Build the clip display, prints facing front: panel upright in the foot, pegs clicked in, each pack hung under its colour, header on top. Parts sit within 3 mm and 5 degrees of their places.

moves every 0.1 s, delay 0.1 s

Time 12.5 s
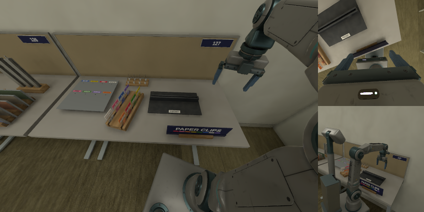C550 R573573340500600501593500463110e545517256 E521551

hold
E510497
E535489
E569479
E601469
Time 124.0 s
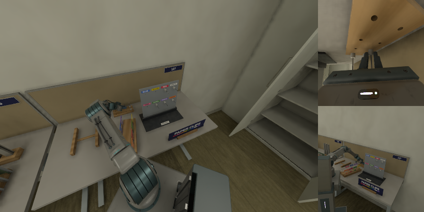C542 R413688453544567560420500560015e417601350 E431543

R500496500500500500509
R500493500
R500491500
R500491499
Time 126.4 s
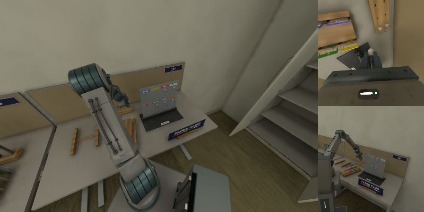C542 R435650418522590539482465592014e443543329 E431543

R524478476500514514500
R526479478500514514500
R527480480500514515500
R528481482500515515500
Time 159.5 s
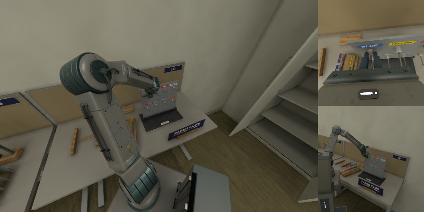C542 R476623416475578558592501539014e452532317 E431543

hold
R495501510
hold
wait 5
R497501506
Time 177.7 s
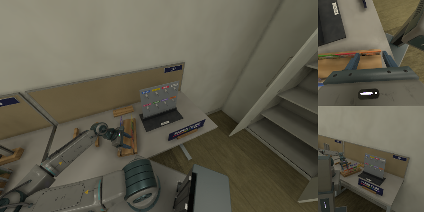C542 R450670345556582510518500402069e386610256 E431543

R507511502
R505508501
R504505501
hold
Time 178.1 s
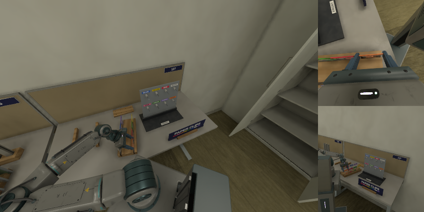C542 R453674345556582510518500402069e385612258 E431543

hold
hold
R500500499500500500497
hold
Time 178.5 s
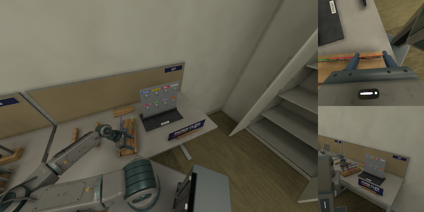C542 R454674345556582510518500402069e385612259 E431543

R500500500500500500497
hold
hold
R500500500500500500497
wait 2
R500489500e500498496
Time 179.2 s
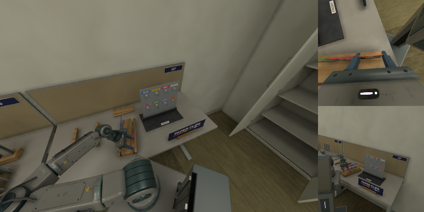C542 R453674345556582510518500402064e385612258 E431543

R500479500e501492498
R501474501500499500500e501487498
R503476502499498500500e500486499
R512476506496495498500
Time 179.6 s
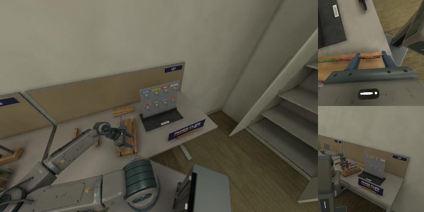C542 R454667345556582511519500402064e386609258 E431543

R522476512492492496500
R532477519489489495500
R538479524488487494500
R541482527489485495500e502477550
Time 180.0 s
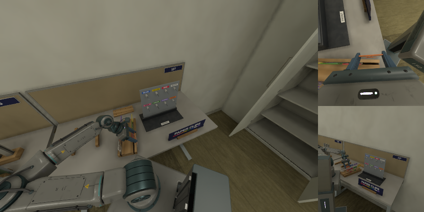C542 R462657350558581509529489405064e385601267 E431543

R541486529490484497500
R540489531491483498500
R540492532491483499500
R539495533492482500500
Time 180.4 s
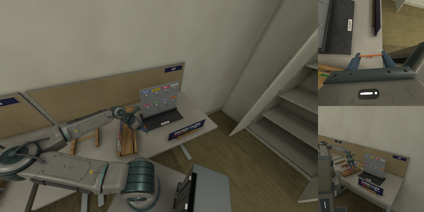C542 R479651361560579509549473417064e388588289 E431543

R538498533493481502500e531458551
R537500533495481503500e539455548
R535502533496481504500
R534503533497481504500
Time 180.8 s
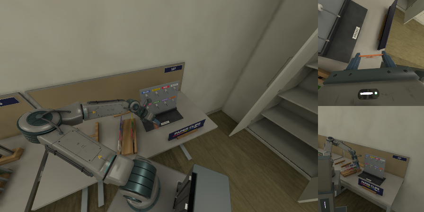C542 R494649373556582515567466433064e401570311 E431543

R533505533497481505500
R531506532498481506500
R529506531499481507500
R527505529500482507500
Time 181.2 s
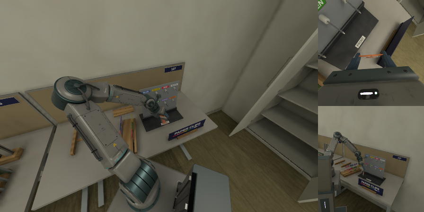C542 R510652388543587525586469459064e428551327 E431543

R525505527501483506500
R523506526502484506500e568486513
R522506525503484507500e563492512
R522507524503483508500
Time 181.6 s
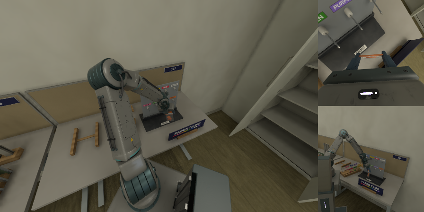C542 R521654400528590534596477481064e459541335 E431543

R522506524504483508500
R522507524505483508500
R521507523505483508500
R519507522506482508500
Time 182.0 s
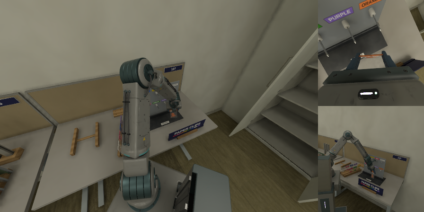C542 R531657410509589544599488504064e482542340 E431543

R516505521507483508500
R514503518507484508500
R510502516506485507500
R505501512504488504500
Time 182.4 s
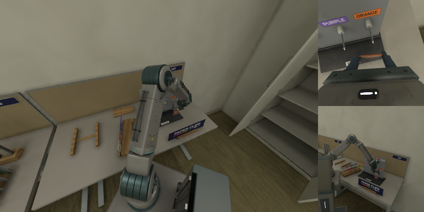C542 R539659419487585551596498528064e498549345 E431543

R501500508503492502500
R498499504
hold
R500500500500500500500
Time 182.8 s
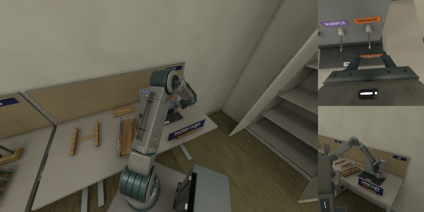C542 R540659422477582553592500540064e503553347 E431543

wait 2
R499498502
R497496504
R495495507
R495496509501500500500
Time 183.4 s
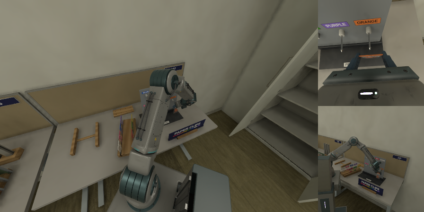C542 R540658423477582553592500540064e503553347 E431543

R495498510
R495499509
R495499509
R496499510
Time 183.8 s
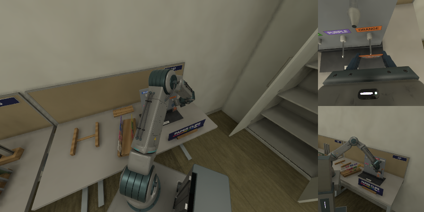C542 R538657427477581554592500540064e502554348 E431543

R496500510
R496500510
R496501508
R497501506
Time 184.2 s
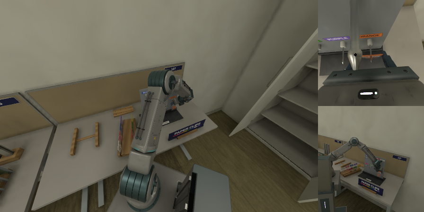C542 R536657431477581554592500540064e500555350 E431543

R498501504
hold
hold
hold
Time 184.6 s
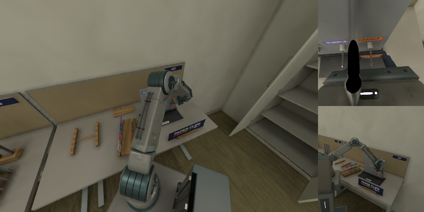C542 R535658433477581554592499540064e500556351 E431543

R500499500500501500505
hold
hold
hold
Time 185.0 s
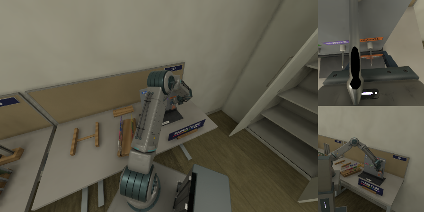C542 R535657434478581554592499539069e500556351 E431543

hold
hold
hold
hold
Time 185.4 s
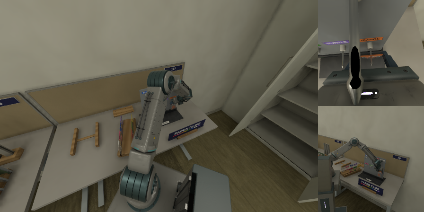C542 R535657433478581554592499539069e500556351 E431543

hold
hold
R503490493
R506480486
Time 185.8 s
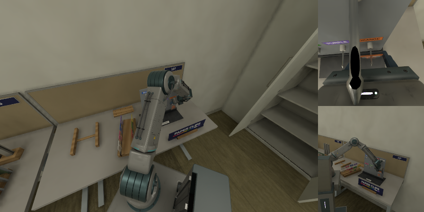C542 R535657433478581554592499539069e500556351 E431543

R508474482
R505476482499501501500
R497480482497506501500
R487485479494512501500
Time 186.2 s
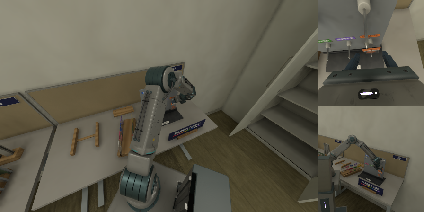C542 R538647426478582554593501537069e499549345 E431543

R474487473492515502500
R465488468490516503500
R460491466489516503500
R458494466489516503500e462480474
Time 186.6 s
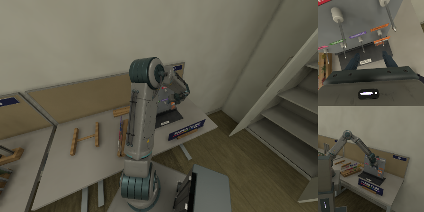C542 R528642416485586549598506519069e488539335 E431543

R458497468490516502500
R458498470490516502500
R459500471491516501500
R461503473493516501500
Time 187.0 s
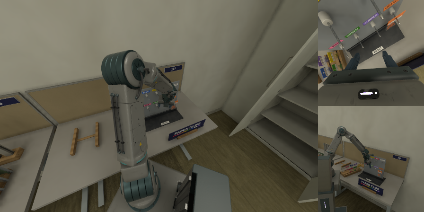C542 R508640402493592538599511491069e474531324 E431543

R462505474494516500500
R464506475495516500500
R464507476496515500500
R464508476497515499500
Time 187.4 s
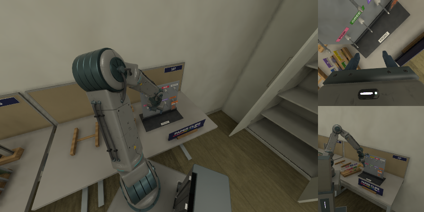C542 R494642392500595532595510471069e463528314 E431543

R464509476497516498500e463503481
R462510475498517497500
R460512474499518496500
R459514472500518496500
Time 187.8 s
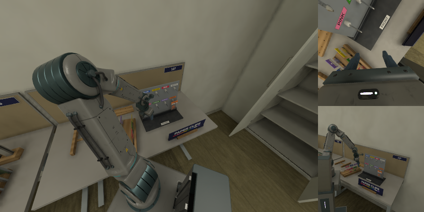C542 R476646381511596527584506447069e449529306 E431543

R458515470501519495500
R457515469501519494500
R457515468502519494500
R457515467503518493500e439549448
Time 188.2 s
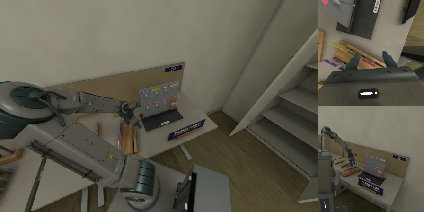C542 R459652369525594524567501426069e423539293 E431543

R458514466503518493500e446556443
R458514466504518492500e457558442
R459514465504517492500e468558444
R461513465504517491500e478554450
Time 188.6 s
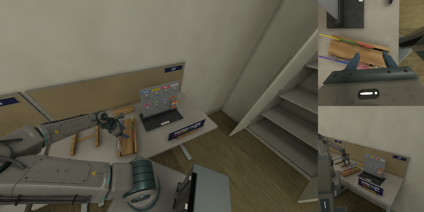C542 R441658355541589520545499411069e401561269 E431543

R465512467504517492500e486548459
R470511471503515493500
R481508480502512495500
R490506489501509497500
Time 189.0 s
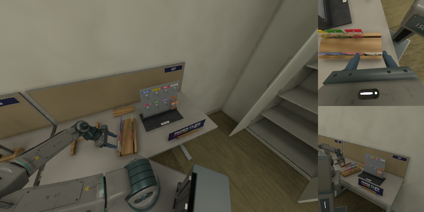C542 R428663343553583515526500403069e394582251 E431543

R497503496
hold
hold
R500500500
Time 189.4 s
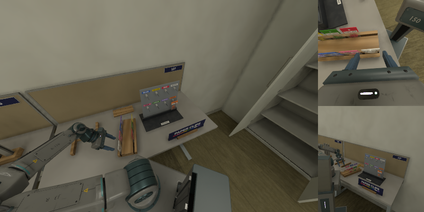C542 R425664340557582511518501402069e393586250 E431543

hold
hold
R503505501
R506510502500499501500
R509514503
